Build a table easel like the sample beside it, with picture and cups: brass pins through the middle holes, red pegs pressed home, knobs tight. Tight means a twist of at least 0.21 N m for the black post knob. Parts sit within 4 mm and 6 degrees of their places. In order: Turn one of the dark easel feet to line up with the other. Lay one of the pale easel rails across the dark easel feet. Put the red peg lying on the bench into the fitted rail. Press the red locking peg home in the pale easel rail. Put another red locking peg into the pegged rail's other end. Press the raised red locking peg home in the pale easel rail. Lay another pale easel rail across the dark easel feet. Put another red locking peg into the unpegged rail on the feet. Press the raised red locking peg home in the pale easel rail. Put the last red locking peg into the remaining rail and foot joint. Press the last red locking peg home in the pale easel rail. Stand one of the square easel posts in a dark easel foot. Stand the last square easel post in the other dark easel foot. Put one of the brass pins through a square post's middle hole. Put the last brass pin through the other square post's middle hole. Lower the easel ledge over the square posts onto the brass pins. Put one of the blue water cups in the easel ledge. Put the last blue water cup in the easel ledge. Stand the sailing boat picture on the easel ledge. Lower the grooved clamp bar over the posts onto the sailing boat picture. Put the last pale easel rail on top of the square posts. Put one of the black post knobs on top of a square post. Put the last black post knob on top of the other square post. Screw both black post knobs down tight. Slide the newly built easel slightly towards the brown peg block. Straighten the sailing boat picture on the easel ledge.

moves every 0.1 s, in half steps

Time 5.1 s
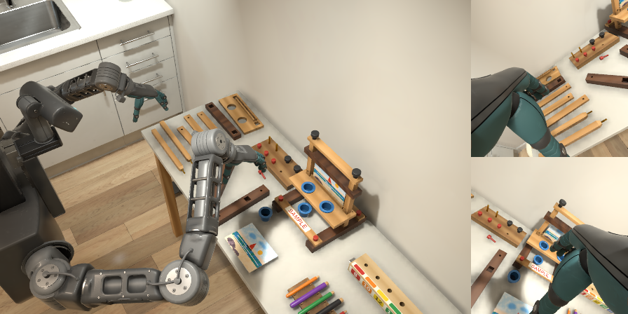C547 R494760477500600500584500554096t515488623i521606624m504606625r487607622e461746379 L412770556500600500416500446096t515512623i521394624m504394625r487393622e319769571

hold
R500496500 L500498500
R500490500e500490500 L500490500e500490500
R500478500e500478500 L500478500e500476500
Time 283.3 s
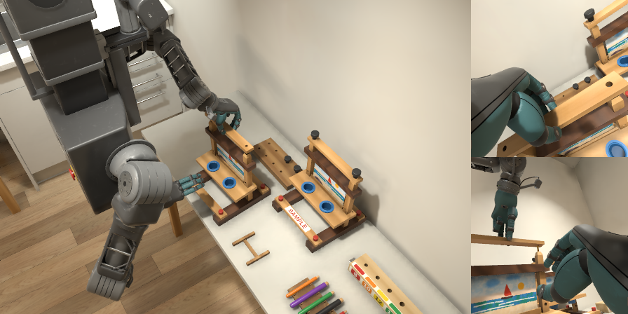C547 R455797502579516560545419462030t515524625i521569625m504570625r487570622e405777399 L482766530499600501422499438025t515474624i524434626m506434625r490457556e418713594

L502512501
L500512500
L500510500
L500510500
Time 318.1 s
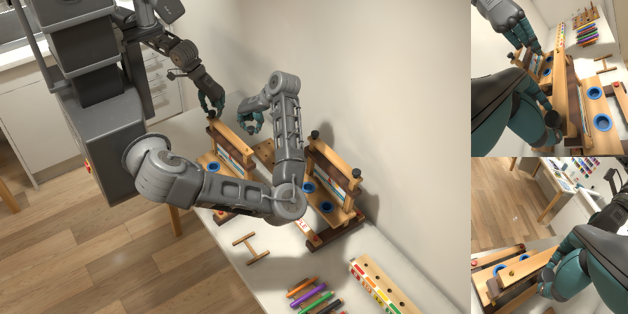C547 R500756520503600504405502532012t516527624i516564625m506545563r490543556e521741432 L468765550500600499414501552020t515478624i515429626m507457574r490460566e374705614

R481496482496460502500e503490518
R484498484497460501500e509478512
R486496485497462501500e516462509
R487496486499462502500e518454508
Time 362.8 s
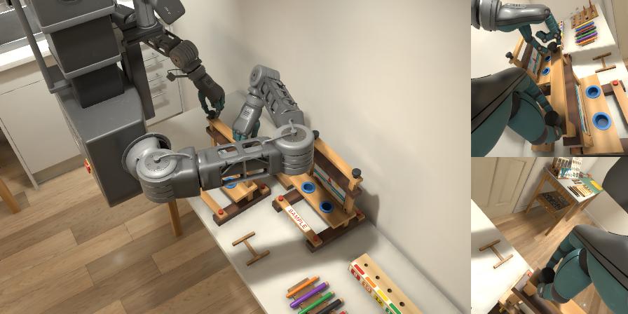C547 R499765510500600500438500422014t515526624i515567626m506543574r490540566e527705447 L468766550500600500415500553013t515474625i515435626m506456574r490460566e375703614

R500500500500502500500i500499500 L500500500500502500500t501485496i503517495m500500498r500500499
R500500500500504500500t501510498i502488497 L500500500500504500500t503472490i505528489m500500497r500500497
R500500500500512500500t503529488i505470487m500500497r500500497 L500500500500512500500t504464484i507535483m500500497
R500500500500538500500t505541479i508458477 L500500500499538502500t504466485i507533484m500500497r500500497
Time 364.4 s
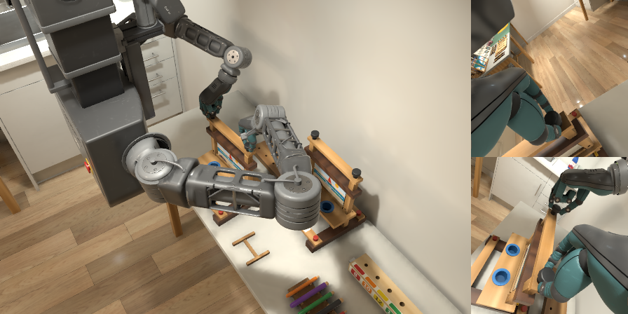C547 R499765510500600501460500592011t516528624i517564626m506545563r490543556e525699403 L468766550500600500587500550011t515472624i515436626m507455563r489457556e417706606

R498500499500570500500t503521493i501479492e493492480 L500500500500568500500t501482494i503520493e543492474
R500500500500552500500 L500500500500550500500t501483495i503518494
R500500500500526500500t504520494i503480493 L500500500502524501500t501484495i503517494
Ri503481494
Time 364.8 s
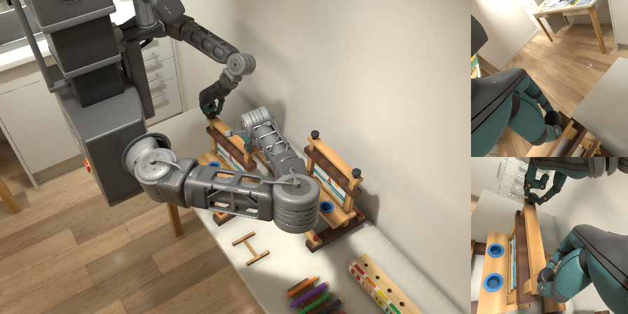C547 R499765510500600500489500599012t517528624i516564626m506545562r490543556e524698400 L468766550499600501598501522012t515473624i516437626m507455563r489457556e423705602

Li502516495
Rt502519494i502482494 Lt501482495i502518494
Rt501509498i502491498 Lt500491498i501509498
R500500500500498500500t500499500i501500500 L500500500498498499500t500501500i501500500
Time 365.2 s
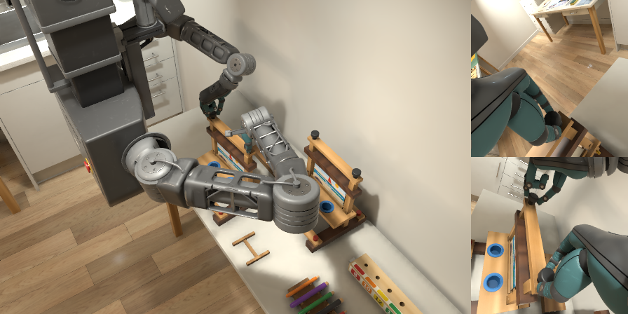C547 R499765510500600500489500599013t517527624i515564626m506545562r490543556e524698400 L468766550499600501597501522013t515473624i515436626m507455563r489457556e424705602

R500500500500496500500t500498500i501502500 L500500500498496499500t501502500i501498500
R500500500500494500500t499496500i500504500 L499502502500494500500t500504500i500496500
R500500500500478500500t499495500i500506500m500499503r500499503 L500500500500478500500t500505500i500493500m500501503r500501503
R500500500500452500500t499497500m500499506r500498506 L500500500500452500500t500503500m500501506r500501505
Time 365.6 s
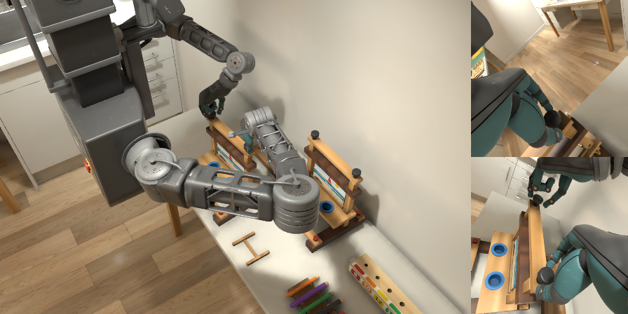C547 R499765510500600501477500597020t516522624i516570626m506544564r490542558e524698400 L468766550499600500594501534020t515478624i516430626m507456565r489458557e422705603

R499500502500434500500t499499500m500500507r500497507e507528516 L500500500501434498500t500501500i499497499m500500506r501501505e459504522
R502500501500422500500i499500500m500500506r500499506e511558525 L499500502500422500500t500499500i499500499m500500506r501501506
R500502500500412500500t499501500m500500506r500500504 L499500502500412500500m500500505r500501505
R500500500500402500500 L499500502500404500500m500501504r500501504e422498531
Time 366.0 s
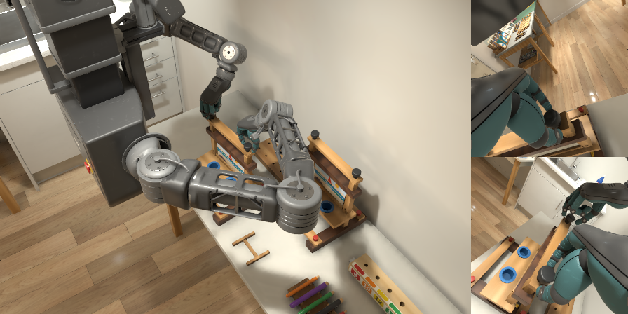C547 R499765510500600500427500568020t515522624i515571626m507544573r490540565e526707406 L468766550499600501558500581020t515478624i515429625m507456572r490459564e411707608

R499498502500396500500 L500500500498398499500m500500502
R499500502500394500500r500500501 L500500500498396499500m500500501
R497502501500392500500 L498500499500394500500e401496519
R500500500500394500500 L498500499501396498500
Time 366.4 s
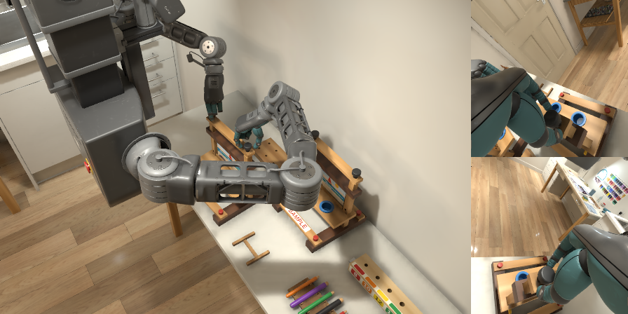C547 R499765510500600501400500498020t515523624i515571626m507544574r490540566e529711424 L468766550499600501486499599020t515478624i515429625m507457574r490460566e392706613

R502500501498400499500e498490591 L500500500501402498500e416484505
R500502500499408497500e495480580 L500500500498408499500
R503500499499416497500 L500498500498416499500
R503500499499422497500 L498500499498422499500
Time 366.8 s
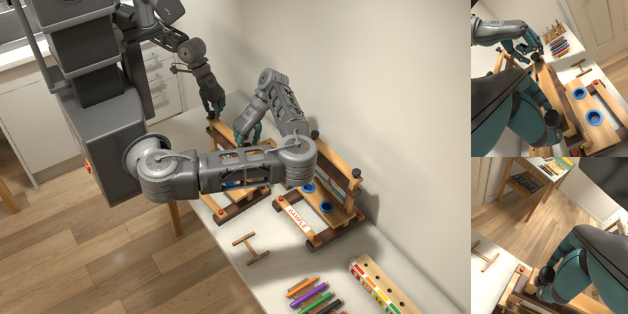C547 R499765510500600500422500437020t515523624i515571626m507544574r490540566e528709441 L468766550499600500429500571020t515478624i515429625m507457574r490460566e377703614

R500500500500434500500e489482547 L500500500500434500500
R499500502500462500500 L501498498500462500500
R502500501
L500502500500498500500
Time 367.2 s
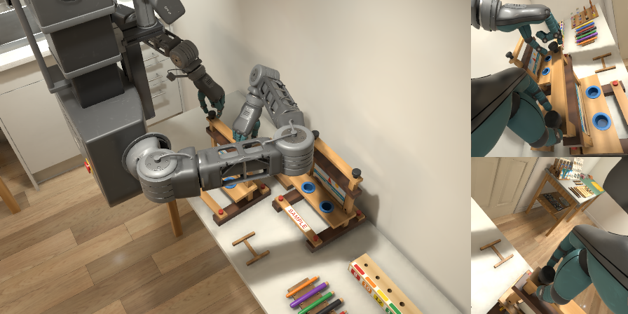C547 R499765510500600500439500421020t515523624i515571626m507544574r490540566e527706447 L468766550499600500415500552020t515478624i515429625m507457574r490460566e375703614

hold
hold
Rt500505500i500493500 Lt500495500i500504500
hold
R500500500500502500500t500505500i500493499 L500500500500502500500t500495500
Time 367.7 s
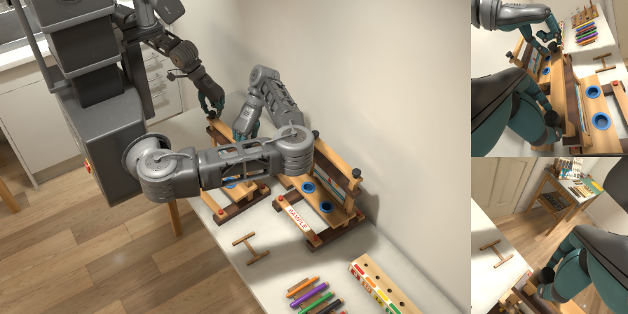C547 R499765510500600500439500421014t515526624i515567626m507544574r490540566e527706447 L468766550499600500414500552015t515474624i515431625m507457574r490460566e375703614

Rt499500500 Lt500496500i500504500
R500500500500504500500t501517495i503481494m500500499r500500499 L500500500500504500500t500496500
R500500500500510500500t503532487i506467486m500500497r500500497 L500500500500510500500t500499500i500501500
R500500500500534500500t505540481i508461479 L500500500500534500500t501480493i503519494m500500499r500500499
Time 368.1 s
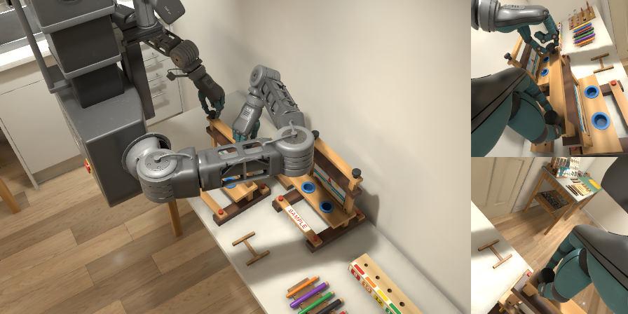C547 R499765510500600500436500423011t514528624i515564625m507544573r490540565e527707446 L468766550499600500417500555012t516472625i515433625m507457574r490460566e375703614

R500500500500560500500t505538483i507463481m500500497r500500497e509500461 L500500500500560500500t504462483i507536483m500500497r500500497
R501500498500578500500t505535485i506465483m500500497r500500497 L502500501500576500500t506455475i509543475
R501500498500590500500t505531487i506468485m500500497 L502500501500590500500t505457476m500500497r500500497e554520503
R500500500500598500500t504525491i504473489m500500497r500500497 L501500498500600500500t505458477m500500497r500500497
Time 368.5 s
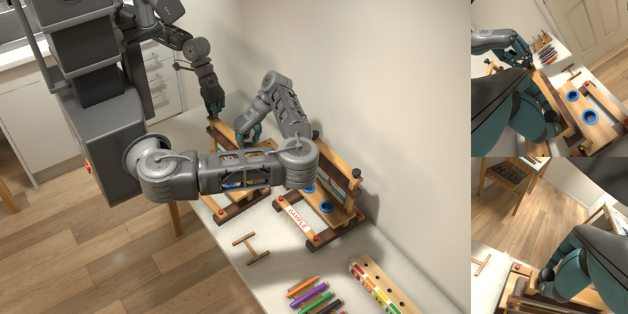C547 R499765510500600500406500466010t514528624i516564625m507544569r490541561e529707435 L468766550499600500455499589008t517468624i515434625m507457571r490460563e382705614

R502500501500602500500t504521493i503478492m500500497e503496407 L501500498500604500500t504460479i509542478m500500497
R500500500500606500500t504518495i502481494m500500497r500501497 L501500498500606500500t503462481i508540480m500500497r500500497e595508488
R501500498500606500500t504516496i501483495m500500497 L500500500500608500500t502465483i507537482m500500497
R501500498503604499500t503515496i503484495m500500497r500501498 L500500500502606501500t502468485i507535484m500500497r500499497e597500476
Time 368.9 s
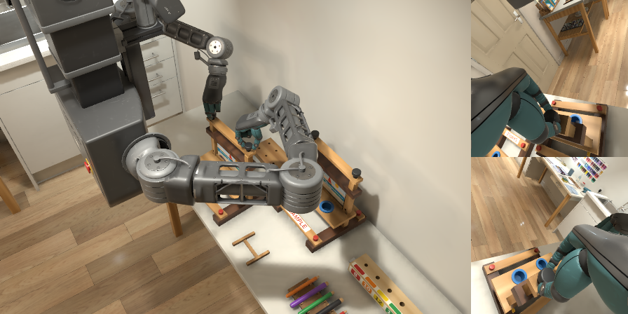C547 R499765510500600499409501541012t515527624i515564626m507544565r490541558e528705416 L468766550500600500529500596008t516468624i515434625m507456566r490460559e400708612

R500500500503598499500t502515496i502486496m500501498r500501498 L500500500502600501500t502470487i506532486m500500497e591496472
R498500499500590500500t502514496e484468440 L500500500502592501500t501472488i505531487m500499498e581482473
R497500501500582500500r500501499 L500500500502582501500t501473489i505529488m500499498r500499499
R500500500502574501500t502516496e488470472 L502500501503574499500t501474490i505529489
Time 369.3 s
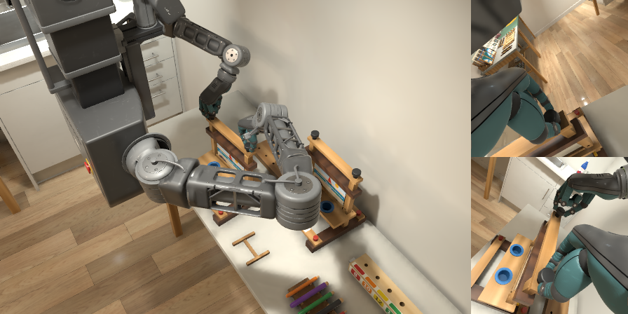C547 R499765510501600500453500588012t515527624i515564626m507545563r490542556e525700403 L468766550500600500582501557009t515468624i519434625m507456563r490458557e416706606

R498500499502570501500i503484495 L500500500502570501500t503472488i502531486r500499499
R500500500500554500500t503517495i503483494e496496491 L500500500502554501500t506466484i505536483r500499499
R499500502500528500500 L500500500500528500500t505468486i506532486
Rt503518495 Lt504470487
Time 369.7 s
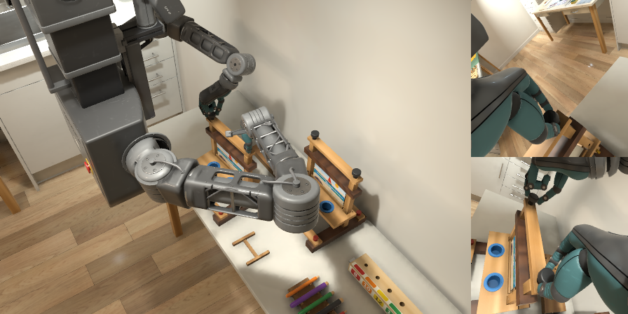C547 R499765510500600501488500599012t515527624i516563625m507545563r490543556e524698401 L468766550499600500597500522009t515469624i515434625m507455563r490457556e423706602

Rt503521493i503481493 Lt503471488i505530487
Rt503523492i503479492 Lt504471488
Rt501512497i501489497 Lt502485495i502516495
R500500500500498500500t500499500i501500500 L500500500500498500500t501500500i499500500
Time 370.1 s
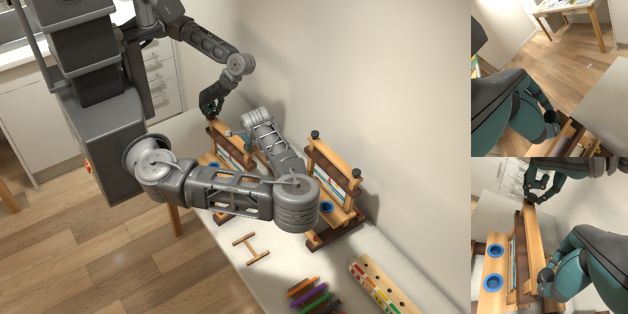C547 R499765510500600501489499599012t516527624i515563625m507545563r490543556e524698401 L468766550500600500598500522009t515469624i516434625m507455563r490457556e423706602

R500500500500496500500t500497500i500502500 L500500500500496500500t500502500i500498500
R500500500500496500500t500496500i500504500 L500500500500494500500t500503500i500496500
R500500500500480500500t500495500i500506500m500499503r500499502 L500500500500480500500t500504500i500496500e491496508
R500500500500454500500t500497500m500499507r500498506 L500500500500454500500
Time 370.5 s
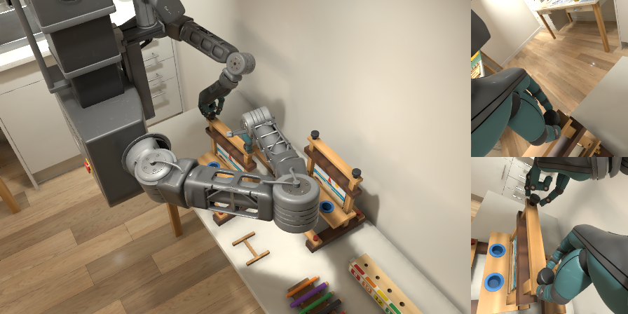C547 R499765510500600501482499598019t516523624i515568626m507545564r490543556e524698401 L468766550500600500596500529015t515473624i516430625m507455563r490457556e422706603

R502500501500436500500t499500500i500503500m500498507r500498508e506524513 L499500502500436500500t500505500i499500500m500501504r500501503
R502502501500424500500m499500506e510556522 L499502502500424500500t500503500m500501506r500503506e448504525
R500500500500412500500t500501500m499500504r500500504 L500500500500414500500m500500506r500502508
R500500500500404500500m500500502 L502498501500404500500m499500506e422498531
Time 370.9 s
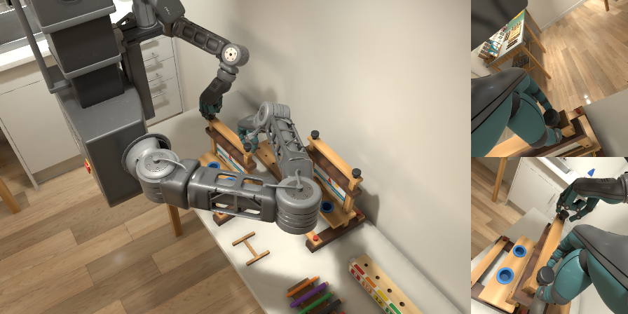C547 R499765510500600500434500575020t515522624i515571626m506543572r490541564e526706406 L468766550500600501567500574019t515477624i515429625m507456568r490460561e412706608

R500500500500398500500m500500502r500500502 L500500500500398500500m499500505r500500504
R500500500500394500500 L497500501501394498500m500500502e404498525
R500500500500392500500 L497500501501394498500m500500502
R500500500500394500500 L499500502498396499500m500500502r500500501e405488512
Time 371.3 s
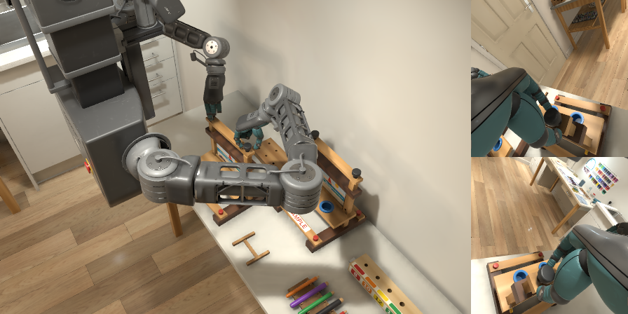C547 R499765510500600501400500510020t515522624i515571626m506543574r490541566e529710423 L468766550499600501498499600019t515477624i515429625m506457572r490460565e393706613

R500502500498400499500e499494590 L500500500498400499500
R502500501499406497500e495482585 L500500500499406497500
R502500501499414497500 L499500497499416497500
R500500500501422498500 L499498497498422499500
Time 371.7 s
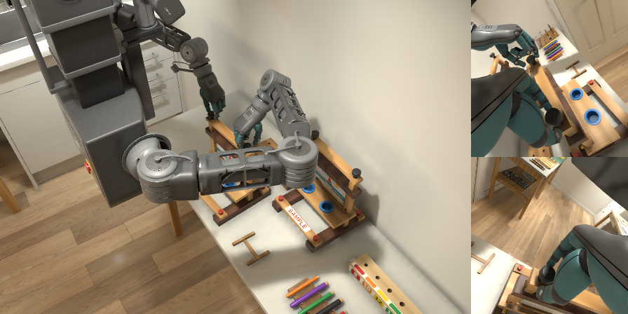C547 R499765510500600501417500444020t515522624i515571626m506543574r490541566e528708440 L468766550500600500435500576019t515477624i515429625m506457574r490460566e378704614

R500502500500434500500e491482548 L500498500500432500500e481498496
R500500500498460499500 L500498500500458500500
L502500501
hold
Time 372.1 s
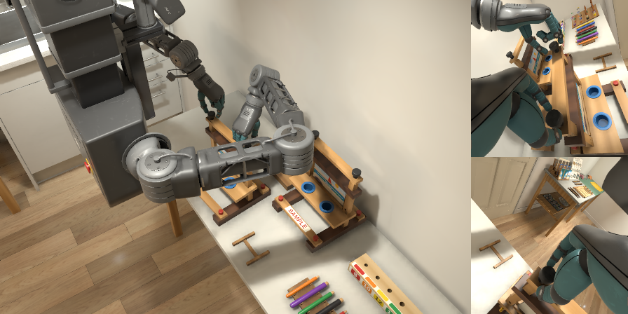C547 R499765510500600500439500421020t515522624i515571626m506543574r490541566e527706447 L468766550500600500414500552019t515477624i515429625m506457574r490460566e374703614

hold
R502500501t500505500i500494500 Lt500496500i500505500
hold
R500502500500502500500t500505500i500494500 L500502500500502500500t500496500i500505500
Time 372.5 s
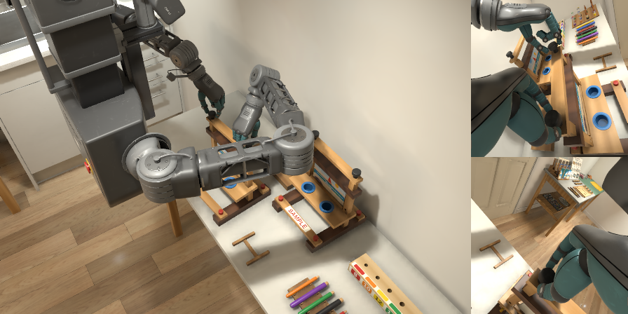C547 R499765510500600500438500421014t515526624i516567626m506543574r490541566e527706447 L468766550500600500414500552014t515474624i515433625m506457574r490460566e374703614

Rt500504500i500495500 Lt500497500i500505500
R500500500500504500500t500508498i501490497 L498500499500504500500t501500500i500502500
R500500500500508500500t502527490i504472488m500500498r500500498 L498500499500508500500t502481494i503520493m500500499r500500499
R500500500500526500500t505541480i508459478m500500497r500500497 L500500500500524500500t504462483i507536481m500500497r500500497
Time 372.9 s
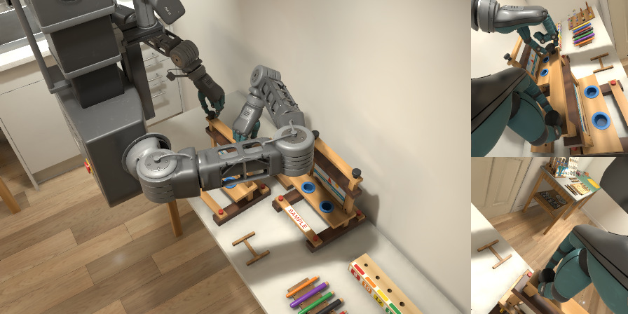C547 R499765510500600500434500425010t514528624i515564625m506543573r490541565e527706446 L467766550500600500417500556011t516472624i515436625m506457573r490460565e374703614

R500500500500544500500t505539482i507463481m500500497r500500497e507500472 L501500498500542500500t506455476i509543474
R501500498500552500500m500500497r500500497 L503500499500552500500m500500497r500500497
R500500500500552500500t505534485i506465483m500500497r500500497 L500500500500554500500t505455475m500500497r500500497
R500500500500552500500t505531487i505469486m500500497r500500497 L500500500500554500500t504459479i508541477m500500497e532498500
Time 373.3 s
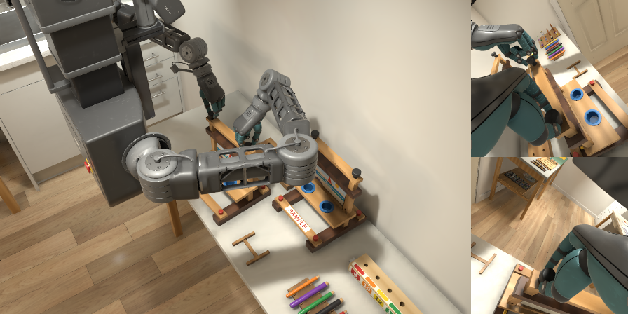C547 R499765510500600500411500454010t514529624i517564625m506543569r490541561e528707440 L468766550500600500443500582009t516469623i515435625m506457569r490460561e378704614

R500500500500554500500t504527490i504473489m500500497r500500497 L500500500500554500500t504463482i508539479m500500497r500500497
R500500500503554499500t504524492i503476491m500500497r500501497 L502500501500554500500t503466485i507537482m500500497
R500500500503550499500t504521493i504478492m500500497r500501497e503498455 L500500500500552500500t503469487i506533485m500500497r500499497
R500500500500538500500t503518494i503480493m500500497 L500500500500540500500t502472489i506531487m500500497
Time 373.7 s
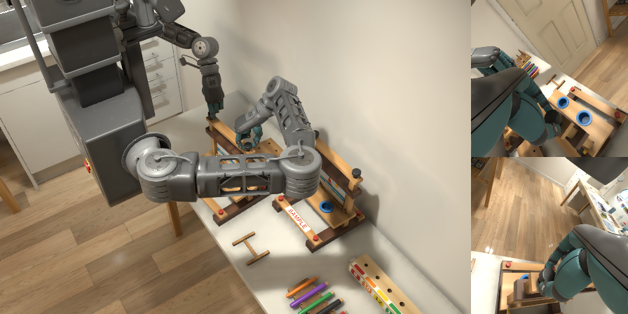C547 R499765510501600500401501489010t514529624i518564626m506543565r490542557e529707430 L468766550500600500477500597009t516470623i515435625m507457565r490459558e386705614

R502500501500526500500t504517495i501482494m500501498r500501498 L500500500502526501500t502474490i505528488r500499498
R500500500500520500500t504521493i501478492 L500500500502518501500t502475491i505527489m500499498r500499498
R501500498500518500500t504524492i503476491m500501499r500501499 L500500500500518500500t502476491r500499499
R502500501500516500500 L499500502500518500500t502473490i504529488m500499499r500499499
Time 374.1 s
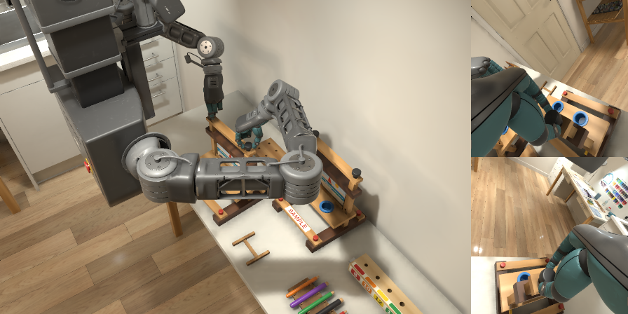C547 R499765510500600500400500504011t514528624i515564625m506545563r490543555e529707426 L468766550500600500492500600010t515471624i515435625m507456563r490458556e390705613

R502500501500518500500 L499500502500518500500t502471489i506530487
R500500500500518500500t505523492i504477491e500498488 L500500500500518500500t502470488i505532486e518494497
R500500500500518500500 L500500500500518500500t503468487i505533485
R500500500500518500500 L500500500502518501500t504469487
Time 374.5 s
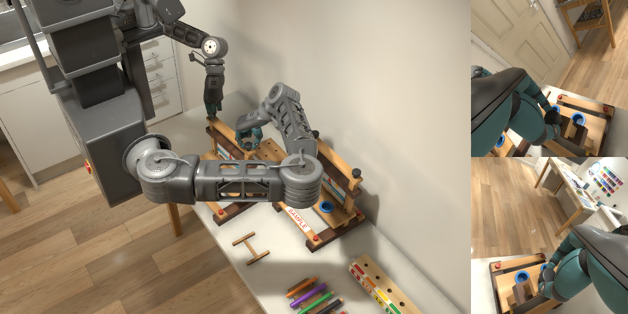C547 R499765511500600500401500517011t515528624i515564625m506545563r490543555e529707423 L468766550500600500505500600010t515471624i515436625m507455563r490457556e394705613

R501500498500518500500 L500500500500516500500t504470488i506531486
R501500498500518500500 L500500500500516500500t503471488
R500500500500516500500 L499500502500516500500t503471489i506530487
R502500501500510500500 L500500500500512500500
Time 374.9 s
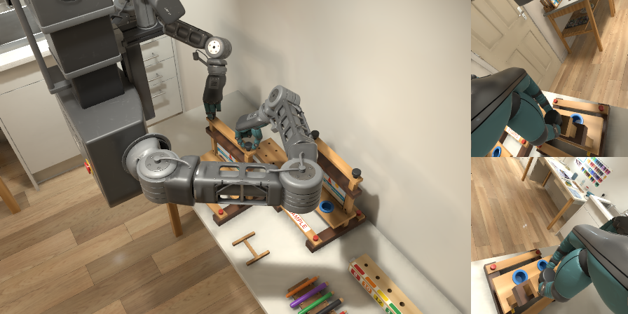C547 R499765510500600500404500528011t515528624i515564625m506545563r490543555e529707419 L468766550500600500516500599010t515471624i515436625m507455563r490457556e397705613

hold
Lt502472489i505529487
Lt502473490i505529488
Rt505529489i505471488r500500501
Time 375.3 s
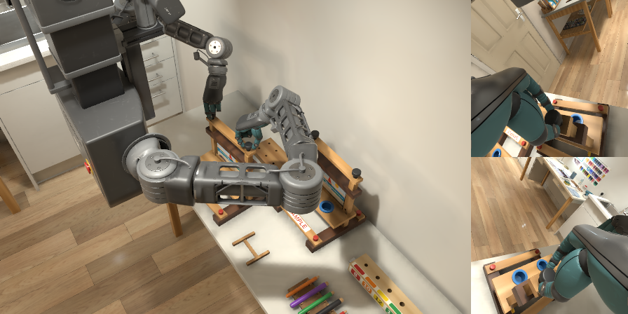C547 R499765510500600500404500529011t515529624i515564625m506545563r490543555e529707419 L468766550500600500517500599010t514471624i518436625m507455563r490457556e397705612

R501500498501504498500t507543478i509458476m500500501e500492493 Lt504471488i503531486
R501500498501510498500t508547473i510454471e500492488
R501500498500518500500t508549471i509452468
R500500500500524500500
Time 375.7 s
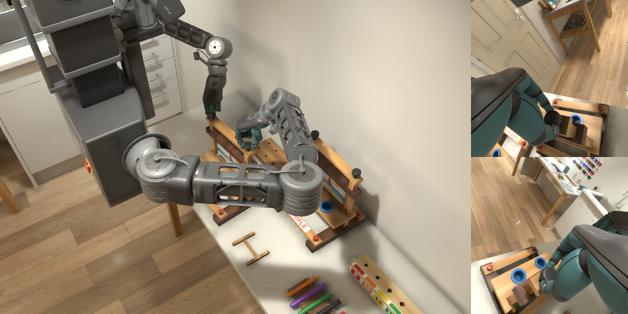C547 R499765510500600500407500538009t514532623i516566625m506545563r490543556e528706417 L468766550500600500517500599010t513471624i516436625m507455563r490457556e397705612

R497500501500526500500t509545473i511451469m500500499
R499498502500528500500t509544474r500500499 Lt506471489i504529487
R499498502501528498500
R499500502501530498500e495488476 L500500500t506472489i503528488
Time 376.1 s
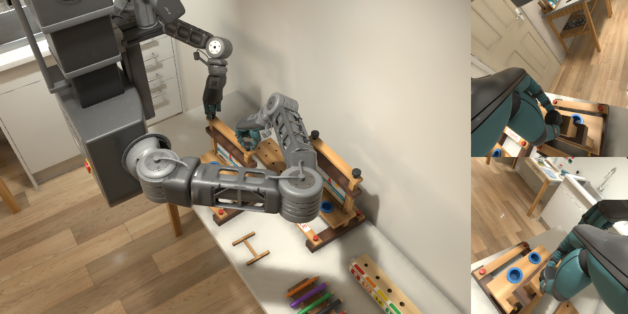C547 R499765510500600500417500555009t514532623i515567625m506545563r490543555e528706412 L468766550500600500517500599010t514471624i518436625m507455563r490457556e397705612

R499500502500530500500t509543475i511451470
R502500501500528500500 Lt506470488i502530486
R502500501500528500500t509542476i511451471 Lt506467486i501533484
R500500500500526500500 Lt507466485i503533483
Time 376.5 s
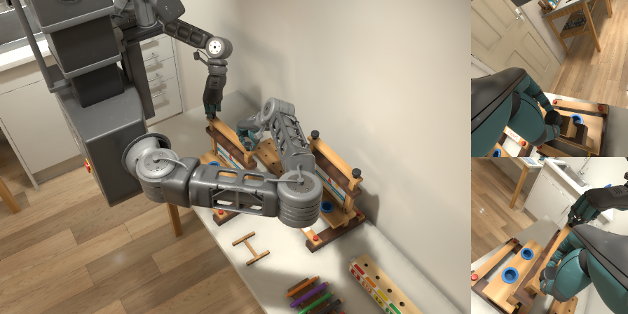C547 R499765510500600500430499571009t514532623i515566625m506545562r490543555e527704408 L468766550500600500517500599010t514471624i516436625m507455563r490457556e397705612

R499498502500518500500 Lt508467486i505532485
R499498502 Lt508469487i505530486
Lt506470488i505528488
Lt504472489i505526489
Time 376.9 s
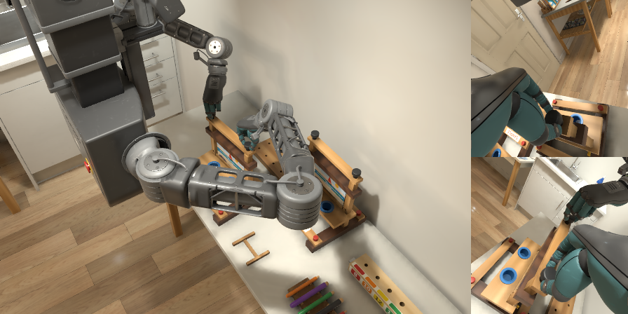C547 R499765510500600500433499574009t513532623i515567625m506545562r490543555e526704406 L468766550500600500517500599011t517471624i516436625m507455563r490457556e397705612

Lt503473490
R502500501501504498500 Li504525490
R502500501501510498500 Lt503474490
R500500500500518500500t511542477i511452472
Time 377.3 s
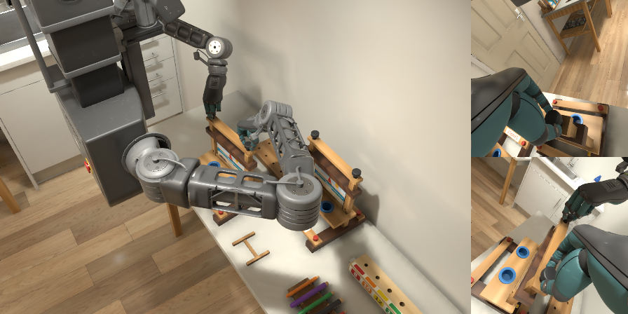C547 R499765510500600501436499577009t513532623i515566625m506545562r490543555e526703406 L468766550500600500517500599011t517471624i515436625m507455563r490457556e397705612

R500500500500524500500e495486488 Lt503474491
R500500500500528500500
R500498500500528500500 Lt503474490
R499498502500528500500
